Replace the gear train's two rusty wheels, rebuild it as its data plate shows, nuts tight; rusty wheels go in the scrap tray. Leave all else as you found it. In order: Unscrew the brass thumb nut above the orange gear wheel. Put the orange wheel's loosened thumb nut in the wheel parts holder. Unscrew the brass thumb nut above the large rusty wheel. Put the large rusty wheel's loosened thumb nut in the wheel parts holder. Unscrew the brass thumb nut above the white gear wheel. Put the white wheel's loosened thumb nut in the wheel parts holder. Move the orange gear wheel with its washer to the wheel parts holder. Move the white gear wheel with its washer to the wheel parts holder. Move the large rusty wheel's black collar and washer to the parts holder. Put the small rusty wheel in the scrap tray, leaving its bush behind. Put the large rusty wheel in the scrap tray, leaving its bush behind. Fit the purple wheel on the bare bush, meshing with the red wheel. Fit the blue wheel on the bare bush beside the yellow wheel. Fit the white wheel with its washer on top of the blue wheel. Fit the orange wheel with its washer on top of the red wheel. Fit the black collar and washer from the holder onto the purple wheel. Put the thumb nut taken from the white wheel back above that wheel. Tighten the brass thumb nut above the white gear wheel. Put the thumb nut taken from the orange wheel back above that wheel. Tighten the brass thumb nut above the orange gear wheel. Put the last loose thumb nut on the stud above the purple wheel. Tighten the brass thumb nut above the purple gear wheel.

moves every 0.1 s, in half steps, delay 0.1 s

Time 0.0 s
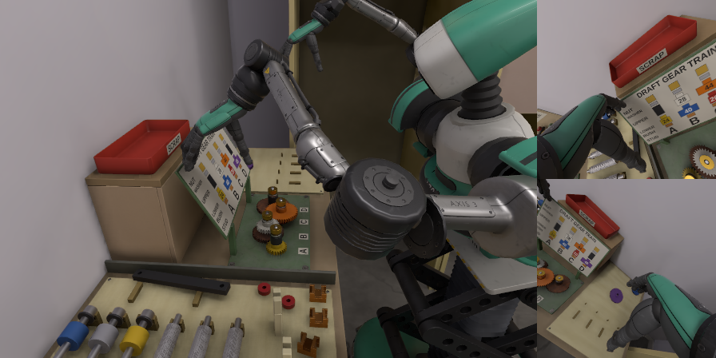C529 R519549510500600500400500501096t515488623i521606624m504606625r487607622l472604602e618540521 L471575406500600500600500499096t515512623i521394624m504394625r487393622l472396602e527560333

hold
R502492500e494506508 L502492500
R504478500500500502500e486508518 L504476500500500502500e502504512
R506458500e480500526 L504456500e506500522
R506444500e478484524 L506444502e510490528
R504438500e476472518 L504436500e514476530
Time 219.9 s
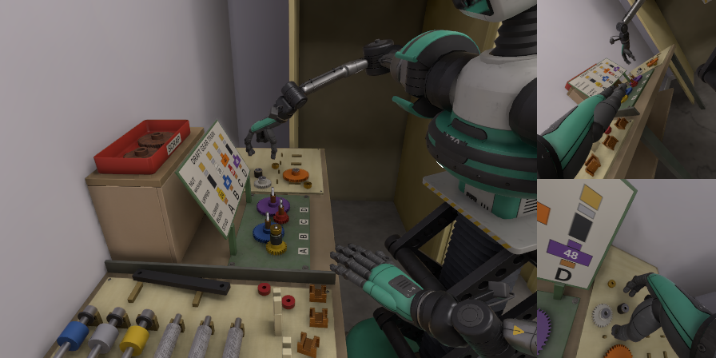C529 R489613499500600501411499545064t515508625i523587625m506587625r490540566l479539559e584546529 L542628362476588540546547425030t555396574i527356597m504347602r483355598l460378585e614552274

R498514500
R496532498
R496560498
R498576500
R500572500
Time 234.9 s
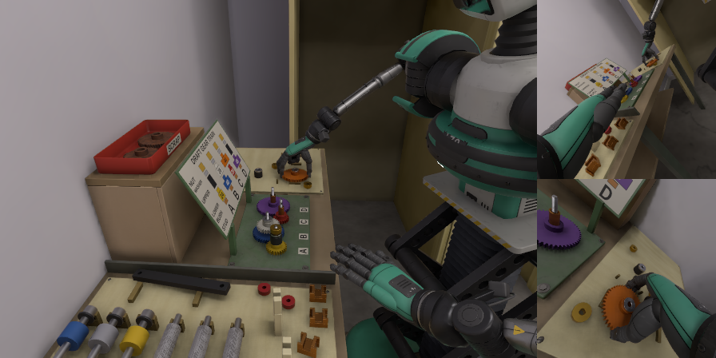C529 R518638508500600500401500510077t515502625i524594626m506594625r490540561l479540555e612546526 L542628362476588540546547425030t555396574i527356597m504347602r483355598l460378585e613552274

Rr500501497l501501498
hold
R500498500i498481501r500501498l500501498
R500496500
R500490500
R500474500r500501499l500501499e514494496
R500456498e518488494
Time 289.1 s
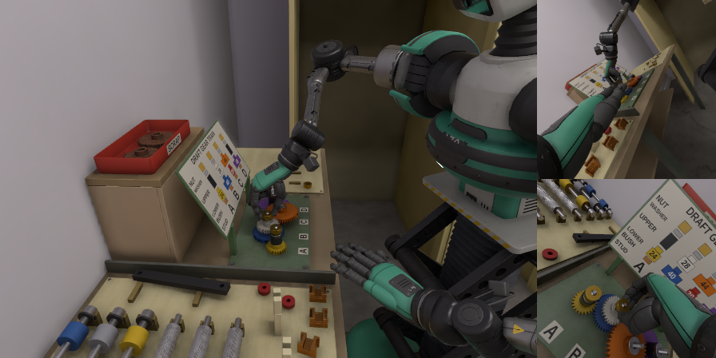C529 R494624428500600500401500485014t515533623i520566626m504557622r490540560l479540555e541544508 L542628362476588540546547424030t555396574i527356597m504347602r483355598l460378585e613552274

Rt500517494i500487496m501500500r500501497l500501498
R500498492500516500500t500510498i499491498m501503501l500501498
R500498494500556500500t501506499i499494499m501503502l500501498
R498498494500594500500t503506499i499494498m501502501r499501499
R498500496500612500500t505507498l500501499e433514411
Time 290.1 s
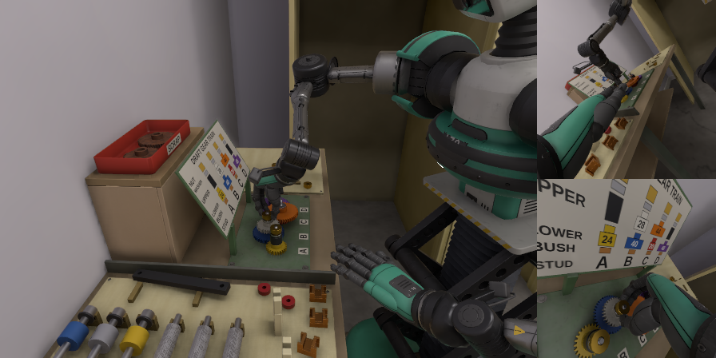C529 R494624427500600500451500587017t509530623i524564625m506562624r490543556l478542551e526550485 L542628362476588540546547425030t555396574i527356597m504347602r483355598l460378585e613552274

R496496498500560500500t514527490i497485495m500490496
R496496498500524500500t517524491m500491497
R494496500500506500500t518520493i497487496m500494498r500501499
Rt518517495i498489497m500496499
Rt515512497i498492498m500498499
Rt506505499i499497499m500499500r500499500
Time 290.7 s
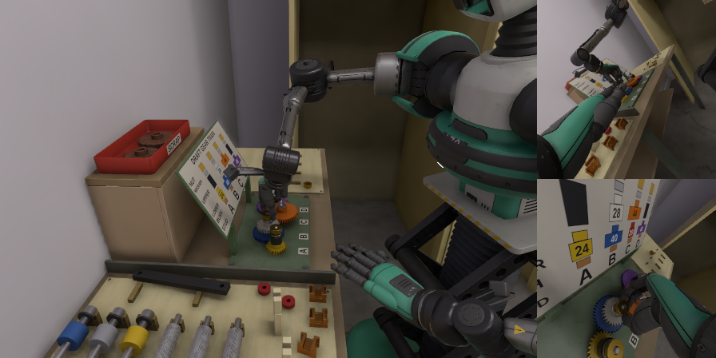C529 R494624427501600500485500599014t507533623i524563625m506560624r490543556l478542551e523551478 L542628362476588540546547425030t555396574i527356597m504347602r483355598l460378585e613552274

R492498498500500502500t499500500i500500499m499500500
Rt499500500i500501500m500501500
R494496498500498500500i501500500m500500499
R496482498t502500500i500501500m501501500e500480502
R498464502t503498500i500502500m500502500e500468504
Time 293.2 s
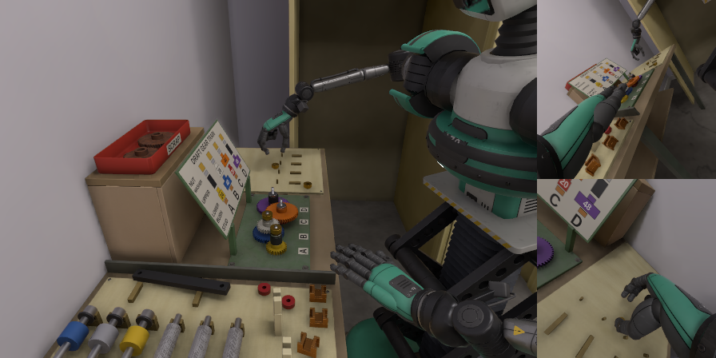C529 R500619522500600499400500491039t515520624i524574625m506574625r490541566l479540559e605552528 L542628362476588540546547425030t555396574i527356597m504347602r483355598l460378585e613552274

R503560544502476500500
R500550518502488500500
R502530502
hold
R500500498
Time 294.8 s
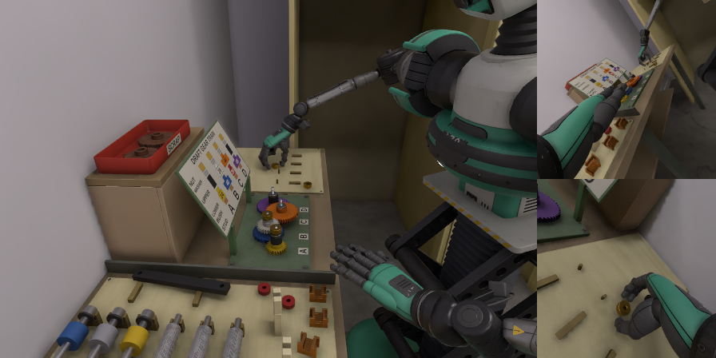C529 R500638530500600500403500477039t515520624i524574625m506574625r490541566l479540559e597553528 L542628362476588540546547425030t555396574i527356597m504347602r483355598l460378585e613552274

Rt500508500i500492500m500493500e502508500
Rt501504500i500498500m500499500
R500500500t502521495i499490498m500491498r500500498l500500498
Rt500501500i500497500m500497500r500499500l500499500
Rt500496501i500497501m500497501
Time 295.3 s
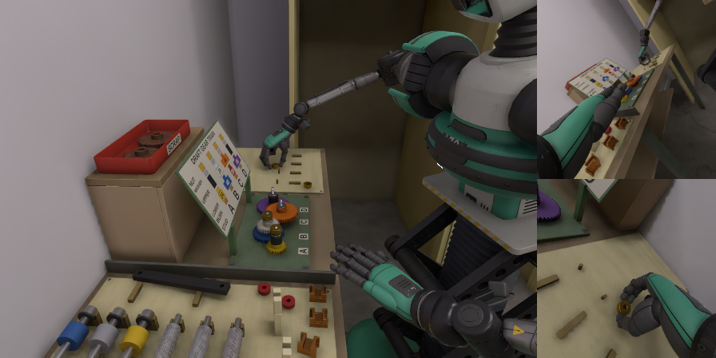C529 R500638530500600500403501477021t516531623i523567625m506568624r490541565l478540559e598554528 L542628362476588540546547425030t555396574i527356597m504347602r483355598l460378585e613552274

Rt500508498i499495499m500496499
Rt504533487i498484495m499485494r500501498l501501498
Rt507549472i497475489m499476488r500500497l501501497
Rt506544475
Rt505540479i495477491r500500497l501500498
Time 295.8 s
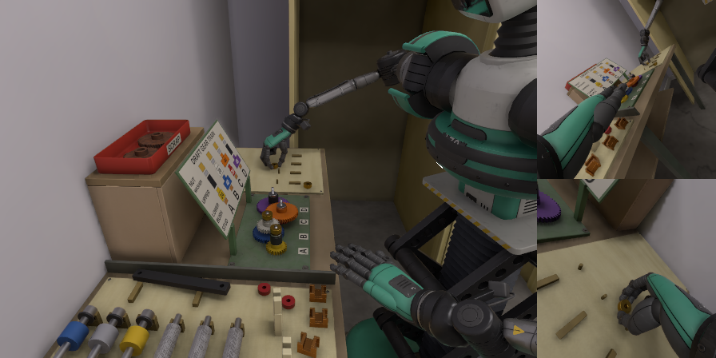C529 R500638530500600500403501477016t516533623i527562625m507566625r490540564l479540557e598554528 L542628362476588540546547425030t555396574i527356597m504347602r483355598l460378585e613552274

Rt504535483i493483493m497480491r500500497l500500498
Rt505529487i494488495m496484493l500500498
Rt506522492i497491497m498488495r500500497l500500498
Rt505514496i498495498m500492497l500501498
Rt504509498i499497499m501494498r500501497l500501498
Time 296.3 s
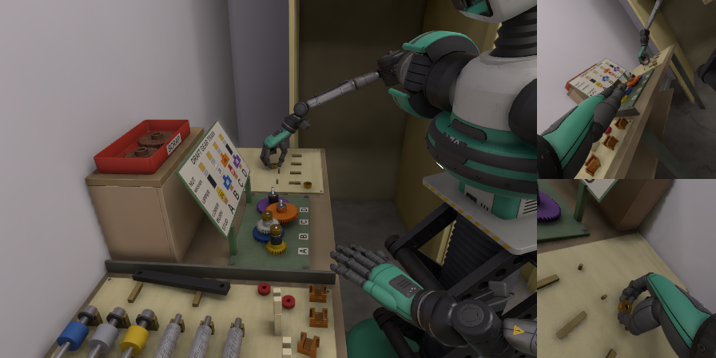C529 R500638530500600500403500477017t515532623i524563625m506566625r490540560l479540554e598554528 L542628362476588540546547425030t555396574i527356597m504347602r483355598l460378585e613552274

R500498500t502505499i499498499m500497499l500501498
R500494500t500505499m500496499l500501498
R500484500t500510497i499495498m500494498r499501499
R502468500t500517495i499491498m500491497
R502452496500498500500t501521493i499490497m500490496r499501499
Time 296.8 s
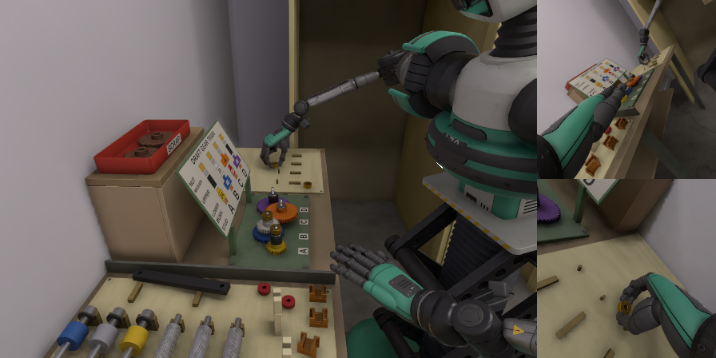C529 R500636530500600500403500477019t517530624i524563624m506565625r490541557l478541551e598554528 L542628362476588540546547425030t555396574i527356597m504347602r483355598l460378585e613552274

R502436492500496502500t501522492i498490497m500489496r500501499
R502428474500492500500t501520493i498491497
R503426448500488500500t501518494i498492498m499490497r500502499
R503440420500484500500t501517495m499491497e514498500
R505462402500484500500t501516495i499493498e506500498
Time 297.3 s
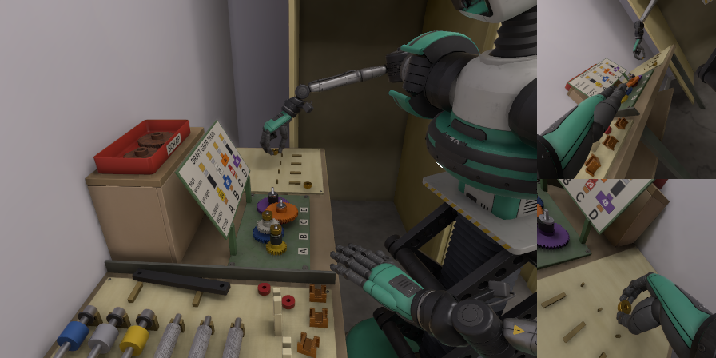C529 R501620523500600500404500471018t516531624i524563625m506565625r490543556l478541551e603552528 L542628362476588540546547425030t555396574i527356597m504347602r483355598l460378585e613552274

R502478392500482500500t500514496i499494498m500492497e494496502
R502490388500482498500t500512496i499495498m500494497e484494502
R502490388498480500500t500510497m500494498
R504492388498480500500i499496499
R502490388500478500500t500513496i499495498m500493497
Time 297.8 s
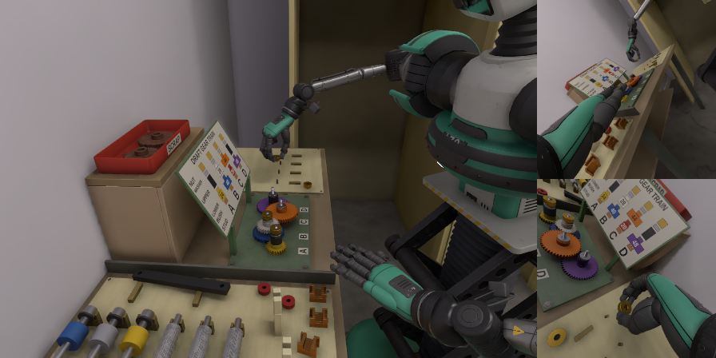C529 R501616496500600500410500456018t516531624i523563625m506565625r490543556l478541551e602551528 L542628362476588540546547425030t555396574i527356597m504347602r483355598l460378585e613552274

R504492388500480500500t500515495i499493498m500492497
R504492390500480500500t500516495i499492498m500491497e450496505
R504490390500480500500t500518494i499492498m500490496e444498499
R502490390500480500500e434498497
R502492388500482500500t501517495m500490497
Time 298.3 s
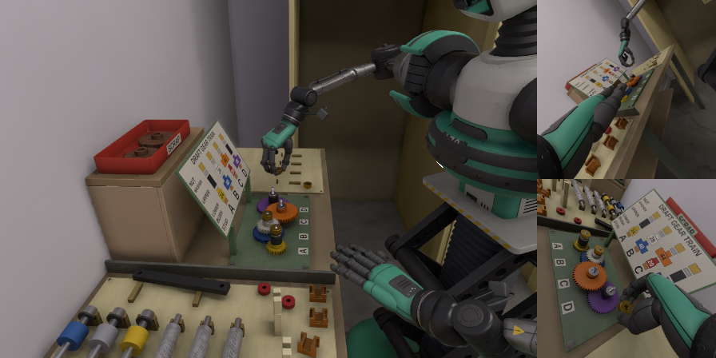C529 R502614468500600501419500441018t515531624i524563625m506565625r490543556l478541551e591549529 L542628362476588540546547425030t555396574i527356597m504347602r483355598l460378585e613552274

R502498392500484500500t501515495i499493498m500491497
R502504400498486500500i499494498
R503514420498490500500t500514496m500492497
R501522450t500513497i499495499
R502522478500498500500t500512497
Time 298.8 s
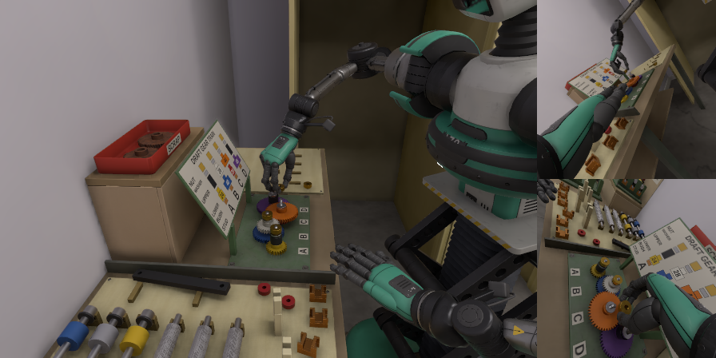C529 R502615444500600500427500432018t515531624i524563625m506565625r490543556l478541551e572547526 L542628362476588540546547425030t555396574i527356597m504347602r483355598l460378585e613552274

R500512494
Rt500510497i499496499m501494498
Rt500507498i499498499m501496498
Rt500505499i500499500m501497499
R502500500t500504499m500497499r500499501l500500501
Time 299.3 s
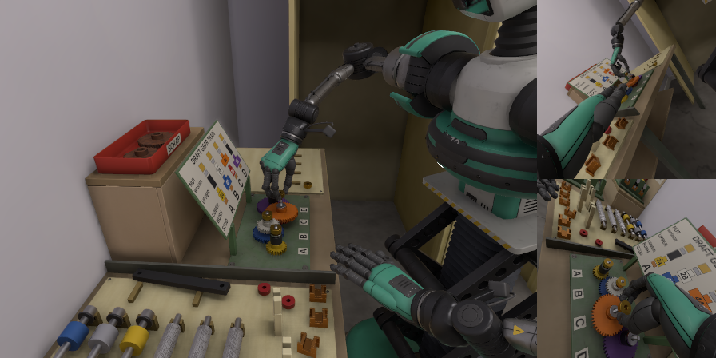C529 R502618442500600500427500431019t515530624i523563625m507566625r490543556l478541551e568547525 L542628362476588540546547425030t555396574i527356597m504347602r483355598l460378585e613552274

R504502500t500506498i500498499m500495498r500499502
R508502498t500507498
R506504498t500506498i499498499
R504506500t500510497i499497499m499494498
R498508500t501516495i499494498m499492497r500500499
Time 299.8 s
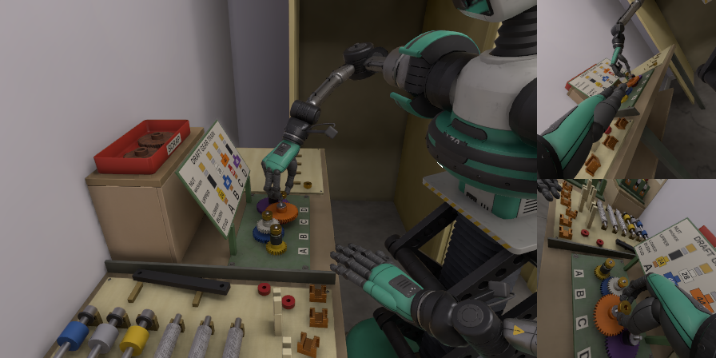C529 R503618442500600500427500431020t515530624i524563625m507566625r490542558l478541552e569548525 L542628362476588540546547425030t555396574i527356597m504347602r483355598l460378585e613552274

R498510500t502520494i499492498m499489496
R498514500t502521493i499491498m500488496r500501499
R500516500r500501499l500500499
R500516500t501519494m500489496
R502514500t501516495i498494498m500491497
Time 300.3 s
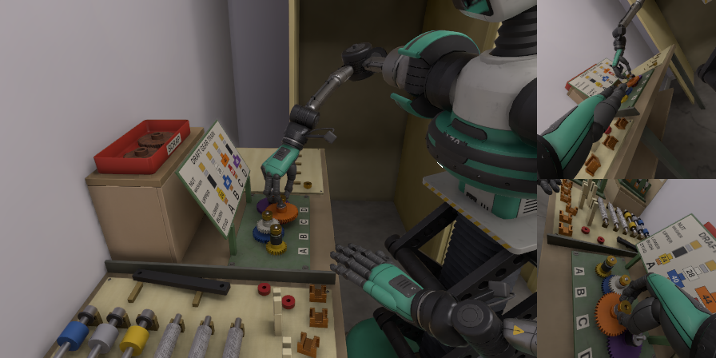C529 R503622442500600500427500431018t515531624i524562625m506565625r490543557l478541551e568548525 L542628362476588540546547425030t555396574i527356597m504347602r483355598l460378585e613552274

Rt501513496i499496498m500493497
Rt501510497i499497499m500494498
Rt500508498i500498499m500495498
Rt501509498m500493498
Rt501512497i499496499m500492497
R500502500500516500500t501514496i499495499
R500502498500546500500
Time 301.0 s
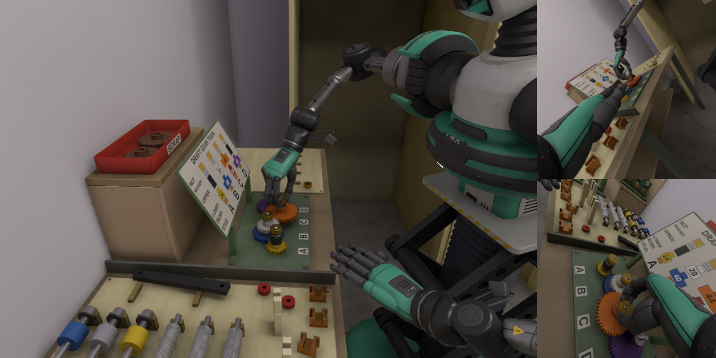C529 R503623442500600500427500432019t515530624i524563625m506565625r490543556l478541551e567548525 L542628362476588540546547425030t555396574i527356597m504347602r483355598l460378585e613552274

R498502498500572500500
R498502498500590500500t502512496i499496499
R496502500500608502500t502512497i499497499m499493498
R494502500500622502500t502511497
R494500500500628502500t502512497m499492497e387514426
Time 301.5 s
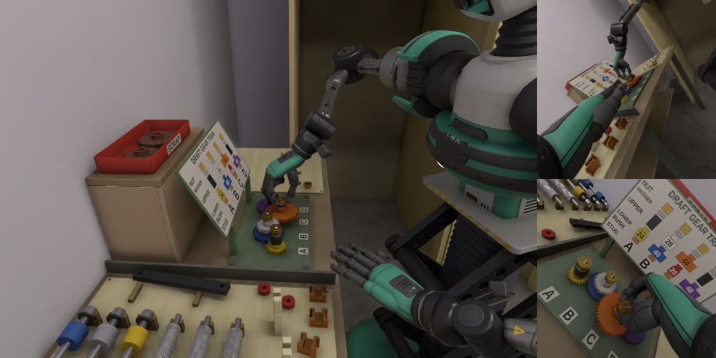C529 R503623442500600500400500495018t515530624i524563625m506566625r490543556l478541551e560549521 L542628362476588540546547425030t555396574i527356597m504347602r483355598l460378585e613552274

R494500502500630500500e389510414
R494500502500630500500t502514496i499496499
R494500504502628500500e421520411
R496500504502628500500
R496498504502606500500t501508498i500498500m500496499e459514441
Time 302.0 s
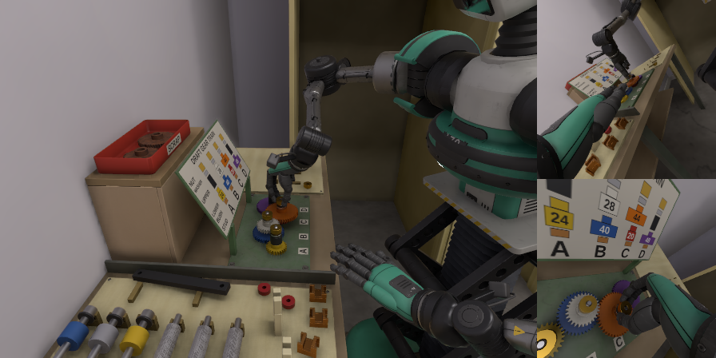C529 R502623442500600499449501586018t515530624i523562625m506565624r490543556l478541551e536553502 L542628362476588540546547425030t555396574i527356597m504347602r483355598l460378585e613552274

R498500502502560500500t500501500i501500500m500499500
Rt500499500i500501500m500501500
Rt501498500i500502500m500501500
Rt501498500i499503500m500502500
Rt501498500i500503500m500503500
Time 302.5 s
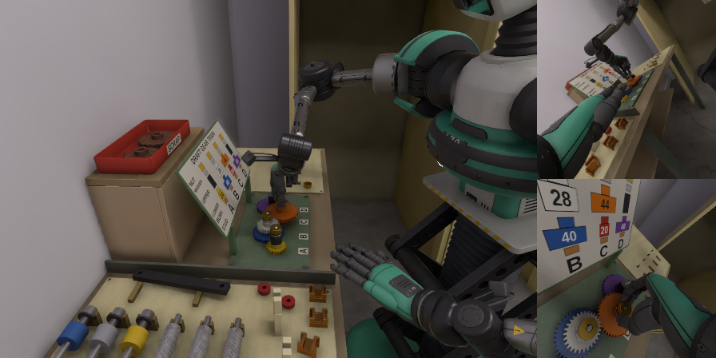C529 R502623442500600500484500599023t515527624i523564625m506566625r490543556l478541551e531555494 L542628362476588540546547425030t555396574i527356597m504347602r483355598l460378585e613552274

Rt500498500i500503500
R500498500t500498500i500503500m500501500r500499502l500500501
R500498500500496500500i500503500m500501500r500500504l501497503
R502498502500458500500r500499504l501498505
R504500502500412500500t500499500m501501500l501499503e529476548
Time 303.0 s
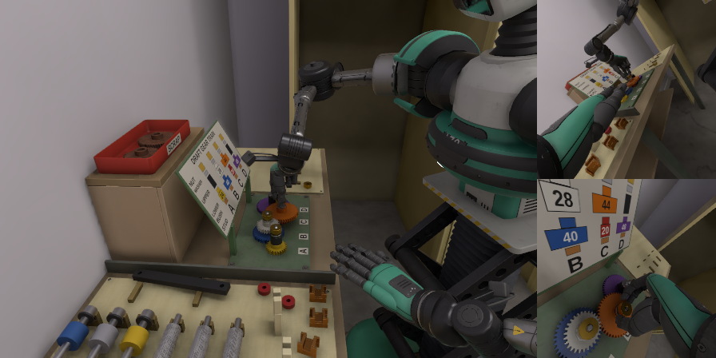C529 R501623442500600500481500598028t515525624i523568625m506569625r490543559l478540553e531555494 L542628362476588540546547425030t555396574i527356597m504347602r483355598l460378585e613552274

R506500504500382500500r500497504l501500502
R506498502500374500500i500501500r500498505l500500502
R504498500500372500500e589476591
R502498500500372500500l500500502
R502498500500376500500r500500501
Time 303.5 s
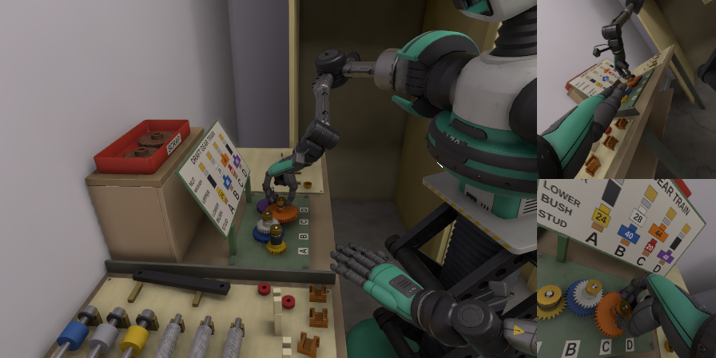C529 R502623443501600500407501536030t515524624i523570625m507570625r490540565l478539557e544550510 L542628362476588540546547425030t555396574i527356597m504347602r483355598l460378585e613552274

R502500502500380500500r500500501l501500502
R502498500498392502500
R500500502498406500500
R500498502498416500500l500500501
R498498500498420500500
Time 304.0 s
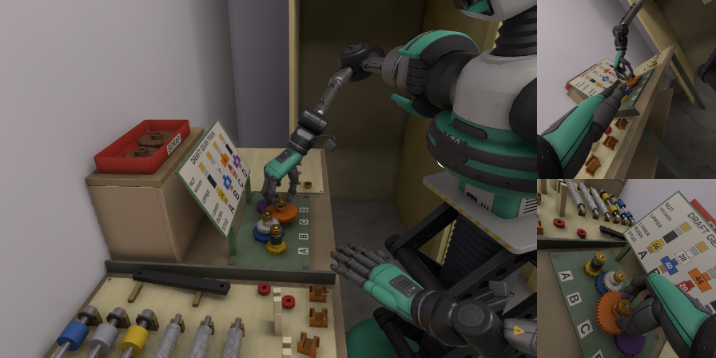C529 R503623443501600501419501441030t515524624i523570625m507570625r490540566l479539559e567548524 L542628362476588540546547425030t555396574i527356597m504347602r483355598l460378585e613552274

R498498500498422500500
R498498500498422500500
R498498502500420500500
R500498500500414500500e454490481
R500498500500406500500
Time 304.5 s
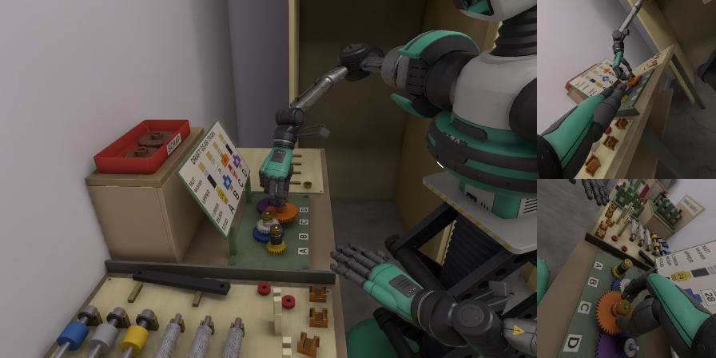C529 R503623443500600501467501406030t515524624i523570625m507570625r490540566l479539560e565548523 L542628362476588540546547425030t555396574i527356597m504347602r483355598l460378585e613552274

R500498500498396500500
R502500500500384498500
R500498500500376498500
R500498500500372500500e409500425
R500500500500372500500t500505500i500496500m500496500
